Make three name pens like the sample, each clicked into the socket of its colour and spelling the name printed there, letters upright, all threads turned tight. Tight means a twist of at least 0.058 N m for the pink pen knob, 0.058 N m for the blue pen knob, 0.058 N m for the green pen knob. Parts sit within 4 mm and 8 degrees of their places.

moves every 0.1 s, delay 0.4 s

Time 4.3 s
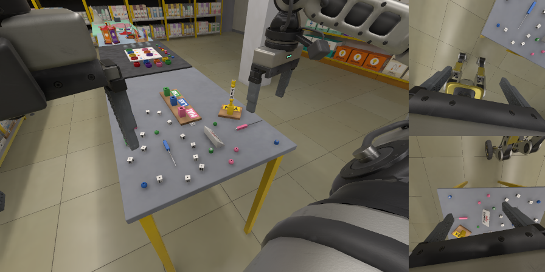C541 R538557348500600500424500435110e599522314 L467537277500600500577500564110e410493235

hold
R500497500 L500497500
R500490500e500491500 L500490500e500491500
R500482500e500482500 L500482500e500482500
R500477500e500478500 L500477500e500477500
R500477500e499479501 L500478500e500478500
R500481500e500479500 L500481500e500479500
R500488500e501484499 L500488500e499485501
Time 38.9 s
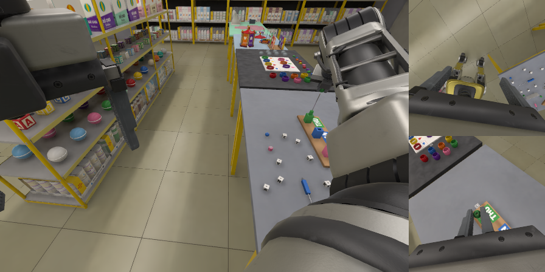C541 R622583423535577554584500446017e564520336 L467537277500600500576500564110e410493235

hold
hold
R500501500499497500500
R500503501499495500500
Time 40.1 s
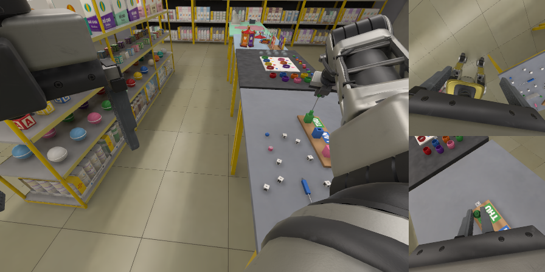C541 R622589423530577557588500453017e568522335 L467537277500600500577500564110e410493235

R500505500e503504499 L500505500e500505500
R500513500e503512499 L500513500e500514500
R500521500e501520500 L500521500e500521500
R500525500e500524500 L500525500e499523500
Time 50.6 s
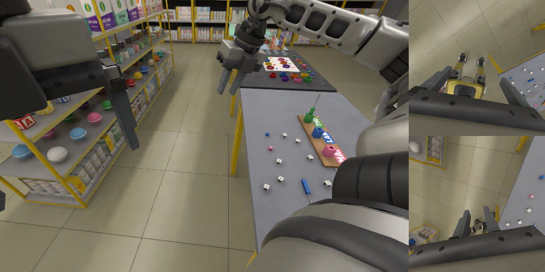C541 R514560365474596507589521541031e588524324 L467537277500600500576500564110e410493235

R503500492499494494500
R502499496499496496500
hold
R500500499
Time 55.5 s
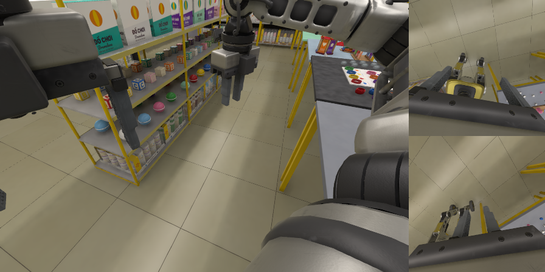C541 R517560354500600500576500564031e584516326 L468537277500600500577500564110e409493240

B544497420
B545497418
B546497417
B547496416
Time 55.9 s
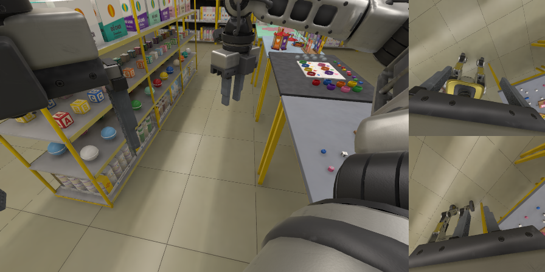C541 R517560354500600500576500564031e583516326 L468537278500600500576500564110e410493236

B547496414
B548496413
B548496412
B548496412
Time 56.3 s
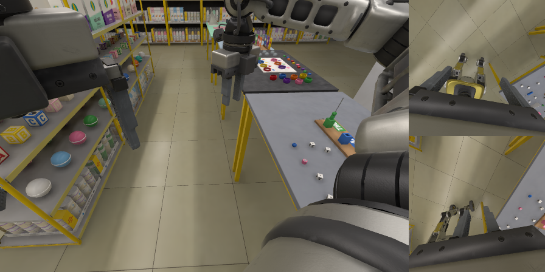C541 R517560354500600500576500564031e585516326 L468537278500600500577500564110e409493241

B549496412
B549496412
B549496412
B548496412
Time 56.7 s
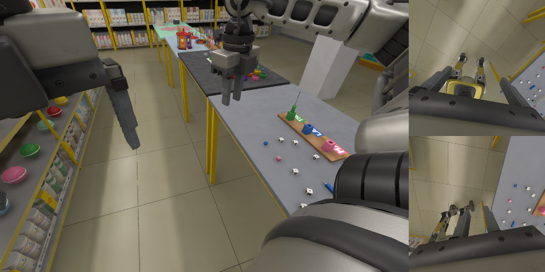C541 R517560354500600500576500564031e583516326 L468537278500600500577500564110e410493236

B548496413
B547496414
B547497414
B546497415
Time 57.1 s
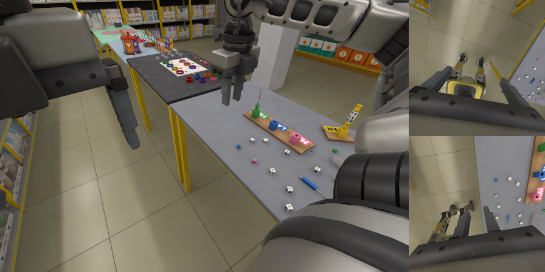C541 R517560354500600500576500564031e583516326 L468537277500600500577500564110e410493236

B546497417
B545496419
B544497421
B542497423
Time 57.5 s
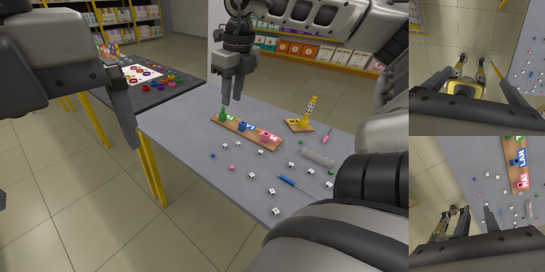C541 R517560354500600500576500564031e583516326 L468537277500600500577500564110e410493236

B541497425
B540497428
B539498431
B537498433
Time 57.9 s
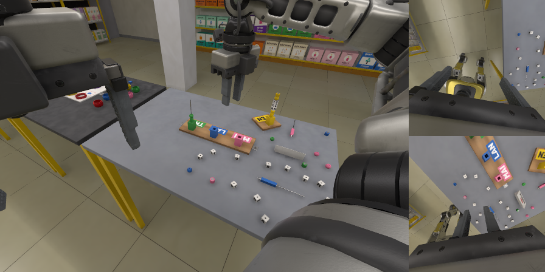C541 R517560354500600500576500564031e583516326 L468537277500600500577500564110e410493235

B535498436
B533498439
B532498443
B530498446
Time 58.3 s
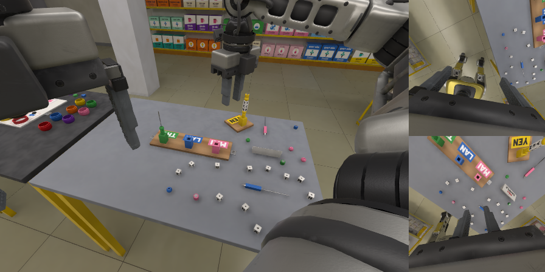C541 R517560354500600500576500564031e583516326 L468537277500600500577500564110e410493235

B528499450
R500500500 B525499453
B523499457
B521499461
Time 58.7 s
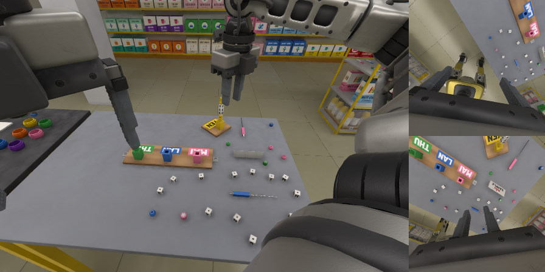C541 R517560354500600500576500564031e583516326 L468537277500600500576500564110e410493236

B520500466
R499500500 B517500470
L499500499 B515500473
B512500477
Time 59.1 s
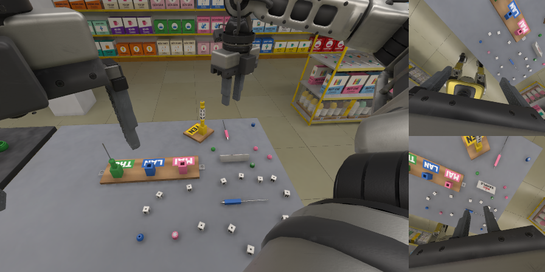C541 R517560354500600500576500564031e583516326 L468537277500600500577500564110e410493236

B510500482
R499500500 B507499487
B505500491
hold
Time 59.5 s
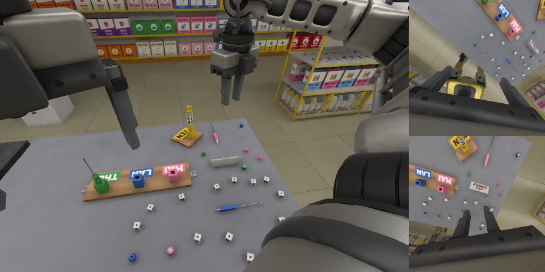C541 R517560354500600500576500564031e583516326 L468537277500600500577500564110e410493235

hold
hold
hold
hold
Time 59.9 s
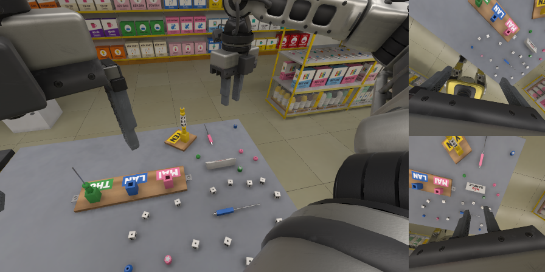C541 R517560354500600500576500564031e583516326 L467537277500600500577500564110e410493236

hold
R499502499
R494510494500501500500
R487520487500503500500
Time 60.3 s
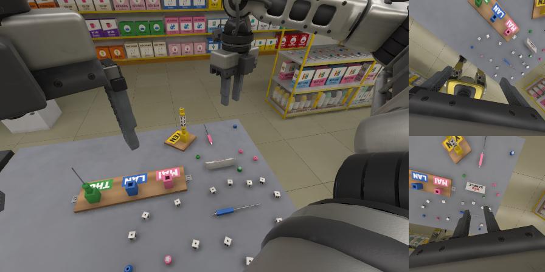C541 R517560354500600500576500564031e582516327 L467537277500600500576500564110e410493235

R481530481500504500500
R477536477500505500500
R475538475500505500500
R475538475500505500500
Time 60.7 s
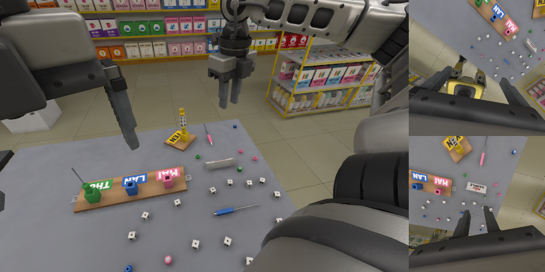C541 R515563352500600500577500564031e582516327 L467537277500600500576500564110e410493235

R475538475500505500500
R475538475500506501500
R475538475500506501500
R476538476500505501500
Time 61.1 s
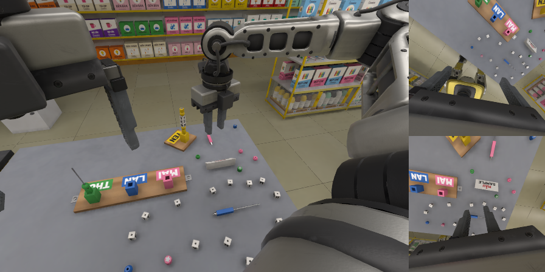C541 R505578342500600500581500558031e577516330 L467537277500600500576500564110e410493235

R476538476500505500500
R475538475500505500500
R475538476500505501500
R477537477500505501500
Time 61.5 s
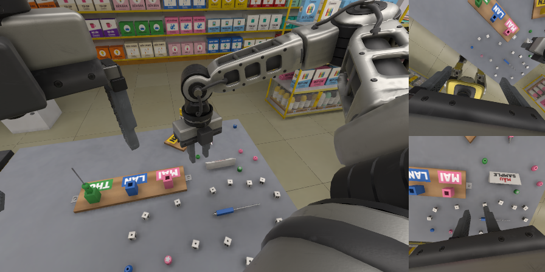C541 R495595331500600500586500551031e565517335 L467537277500600500576500564110e410493235

R482536482500504500500
R486534487500503500500
R493527493
R498519498e498519501
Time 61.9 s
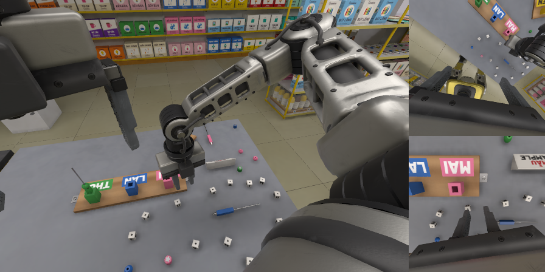C541 R484611321500600500590500545031e547522340 L467537277500600500576500564110e410493235

R500510500e503514501
hold
hold
hold
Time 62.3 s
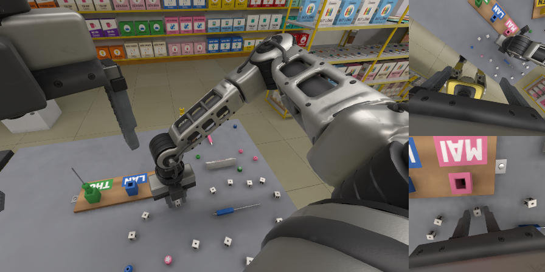C541 R480623316501600500591499541031e535530340 L467537277500600500577500564110e410493235

R500500500500500500470
hold
hold
hold
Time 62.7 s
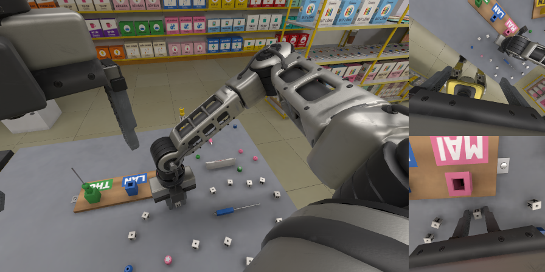C541 R479626316500600500591500541031e536534340 L467537277500600500577500564110e410493235

R497494500
R491482501500501500500
R480472501500502501500
R468469501500503500500
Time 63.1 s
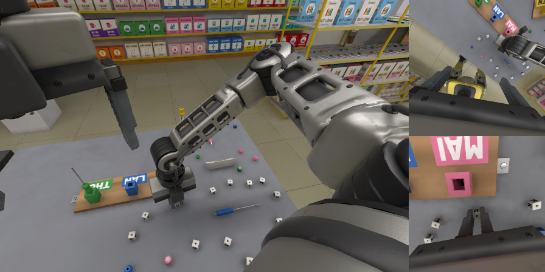C541 R479626316500600500591500541015e536534340 L467537277500600500576500564110e410493235

R460469502500503500500
R456470502500503500500
R455471503500504500500
R455472502500504500500
